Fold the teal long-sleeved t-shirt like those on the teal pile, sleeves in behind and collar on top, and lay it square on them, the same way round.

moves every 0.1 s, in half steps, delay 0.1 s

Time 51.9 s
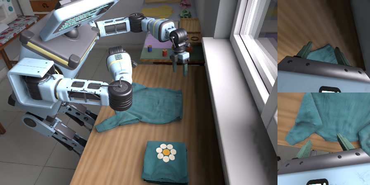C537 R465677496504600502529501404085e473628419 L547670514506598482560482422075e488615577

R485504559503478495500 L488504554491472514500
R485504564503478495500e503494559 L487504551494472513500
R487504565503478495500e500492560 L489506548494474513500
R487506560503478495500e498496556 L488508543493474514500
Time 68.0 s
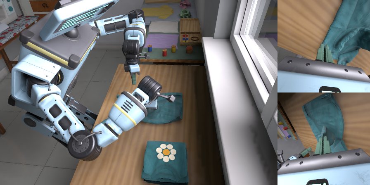C537 R507660443509582557489557419003e444643369 L479671490498600497518497402004e490609566

R496500505 L455514463506528496500
R496498505 L456520462505524498500
R495498506 L458526462503520499500
R495498506 L464532470502518501500
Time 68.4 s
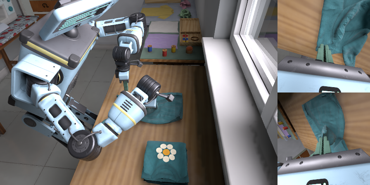C537 R506660444508582557488557419003e444643369 L469674481500600501498501400004e491611552

R497498505 L472536476502518501500
R498498504 L483534485500514500500
R496500503 L492532494500508500500
R496500503 L498524499
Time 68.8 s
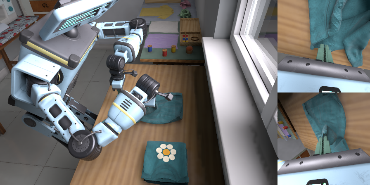C537 R505660445508582557489557419003e444643369 L464682477500600502486502401004e491616546

R498500504 L499518502
L500514500
L500508500
hold
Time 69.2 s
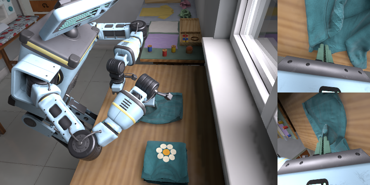C537 R505660445508582557488557419003e444643369 L464686477500600502486502401004e491618546

L500500500
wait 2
L500504500
L498512499
L498518499
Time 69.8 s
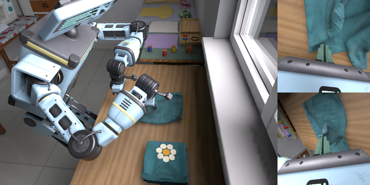C537 R505660445508582557488557419003e444643369 L464687477500600502486502401004e491618546

L497518501
L497516501
L500510500503500499500
hold
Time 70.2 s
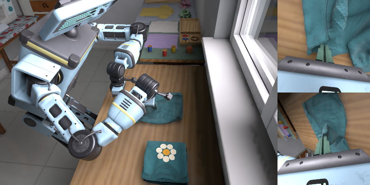C537 R505660445508582557488557419003e444643369 L463691477500600503486503401004e491620545

L500502500500500500500
L500504500
L500504500
L500504500
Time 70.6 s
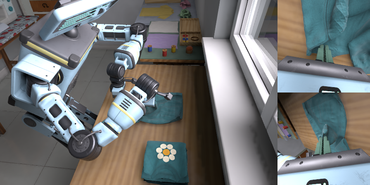C537 R505660445508582557488557419003e444643369 L463691477500600503486503401004e491621545

L500504500500500500497
L500504500
L500504500500500500506
L500504500
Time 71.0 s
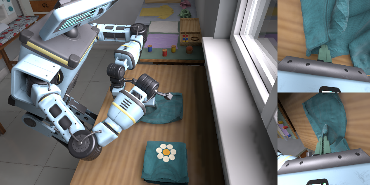C537 R505660445508582557488557419003e444643369 L463692477500600503486503401002e491621545

L500504500
L500504500
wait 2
L501504507500500500540
L503504517500500500540
L503504526500500500540
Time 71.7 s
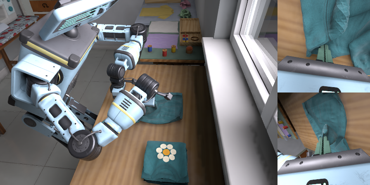C537 R505660445508582557488557419003e444643369 L464692478501600503486503401010e491621547

L504504529500500500540
L504504529502500501540
L503504526502500501530
L503504521
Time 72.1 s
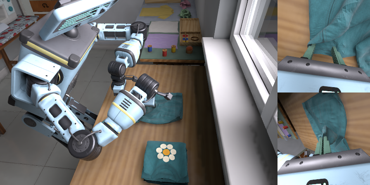C537 R505660445508582557488557419003e444643369 L464692484501600503486503401067e491621553

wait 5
L501502503
hold
hold
R497502496
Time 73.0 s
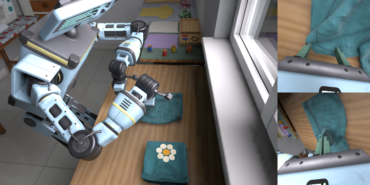C537 R505660445508582557488557419003e444643369 L465692486501600502486503401076e491621554

R493504492503500499500
R489510486504500500500
R483514479504500500500
R479518475504500500500
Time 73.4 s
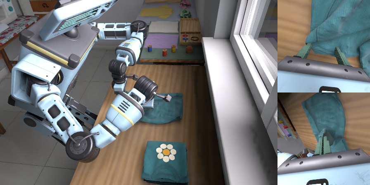C537 R503661443509581558489559420003e440645366 L465692486501600503486503401076e491621554

R475524473504500500500
R474526470506500501500
R474524470507498499500
R473526472507500499500
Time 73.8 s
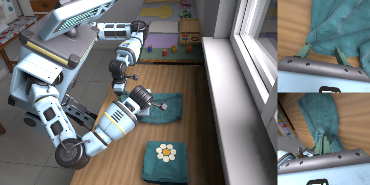C537 R497666436509578562489562422002e430647361 L465692486501600503486503401076e491621554

R474526475507500499500
R480524477506500501500
R483520481506500501500
R488516488
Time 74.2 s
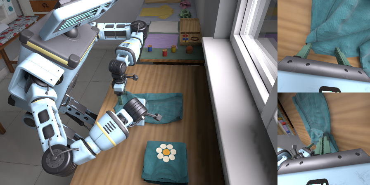C537 R492672431509575565489566426002e422648357 L465692486501600503486503401076e491621554

R493510492
R497504496
hold
hold
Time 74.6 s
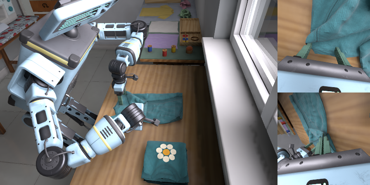C537 R491674429509575566490567426002e420648356 L465692486501600503486503401076e491621554

hold
R505496503500502500500
R513492506498504504500
R524486514495506506500
R535480519489510508500
R546472524486514511500
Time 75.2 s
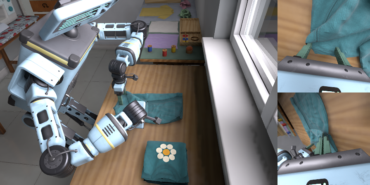C537 R495671432509577564485564425002e427647359 L465692486501600503486503401076e491621554

R551470528485516513500
R547472531484518515500
R542476533484520515500
R537480533487522514500
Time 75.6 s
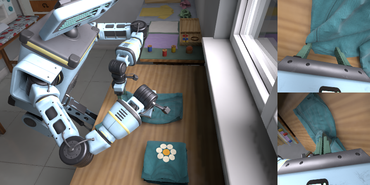C537 R505665438508584553469553421002e443644368 L465692486501600503486503401076e491621554

R531482532487524514500
R527482533487524514500e546472533
R524482533488524512500
R522486533488524512500
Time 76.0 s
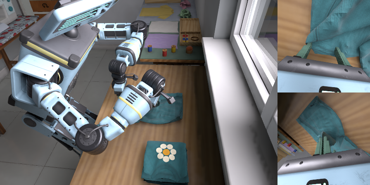C537 R512661445507590543449541424002e453638376 L465692486501600503486503401076e492621554

R521488534488524512500
R521492534488524512500
R522496533488524512500
R525502532489524510500
